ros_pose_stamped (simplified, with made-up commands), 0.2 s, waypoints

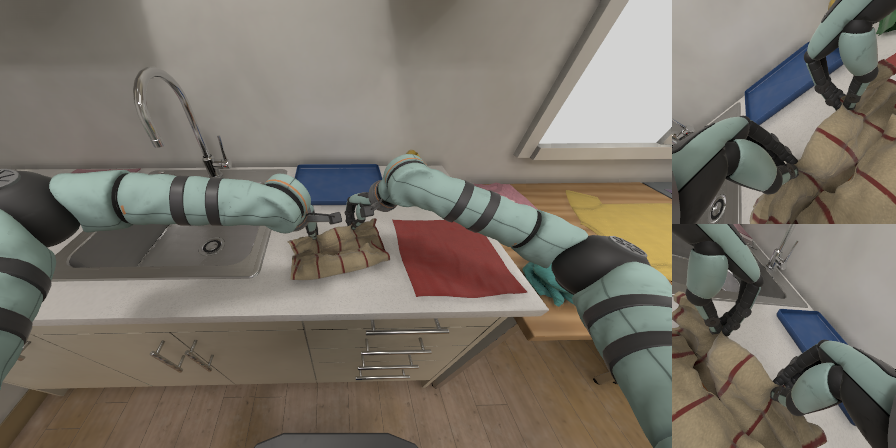R 560 -43 979, -8 15 -98, 88 48 0, 0, tips 13 38 102, 17 48 105, 5 44 104. L 528 53 979, 2 -17 -98, -99 -11 0, 0, tips 13 -36 102, 17 -46 105, 4 -43 103. Base. Head 0 35. Camera 154 0 1364, 73 0 -68, 0 -100 0
right_pose: {position: {x: 0.5596, y: -0.0435, z: 0.9786}, orientation: {x: -0.508, y: -0.857, z: -0.044, w: 0.076}}
right_gripper: {position: 0.0000}
right_thumb: {thumb_x: 0.0127, thumb_y: 0.0383, thumb_z: 0.1022}
right_index: {index_x: 0.0171, index_y: 0.0479, index_z: 0.1050}
right_middle: {middle_x: 0.0045, middle_y: 0.0443, middle_z: 0.1038}
left_pose: {position: {x: 0.5283, y: 0.0526, z: 0.9794}, orientation: {x: 0.744, y: -0.663, z: 0.064, w: 0.059}}
left_gripper: {position: 0.0000}
left_thumb: {thumb_x: 0.0127, thumb_y: -0.0363, thumb_z: 0.1024}
left_index: {index_x: 0.0172, index_y: -0.0456, index_z: 0.1050}
left_middle: {middle_x: 0.0041, middle_y: -0.0429, middle_z: 0.1026}
base: {forward: 0.0000, left: 0.0000, turn_left: 0.000}
head: {pan: 0.000, tilt: 0.611}

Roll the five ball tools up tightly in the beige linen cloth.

right_pose: {position: {x: 0.5528, y: -0.0444, z: 0.9810}, orientation: {x: -0.507, y: -0.857, z: -0.048, w: 0.078}}
right_thumb: {thumb_x: 0.0163, thumb_y: 0.0617, thumb_z: 0.0889}
right_index: {index_x: 0.0167, index_y: 0.0272, index_z: 0.0949}
right_middle: {middle_x: 0.0044, middle_y: 0.0369, middle_z: 0.0995}
left_pose: {position: {x: 0.5215, y: 0.0504, z: 0.9818}, orientation: {x: 0.744, y: -0.662, z: 0.066, w: 0.063}}
left_thumb: {thumb_x: 0.0165, thumb_y: -0.0611, thumb_z: 0.0884}
left_index: {index_x: 0.0164, index_y: -0.0256, index_z: 0.0946}
left_middle: {middle_x: 0.0042, middle_y: -0.0374, middle_z: 0.0997}
base: {forward: 0.0001, left: -0.0001, turn_left: 0.000}
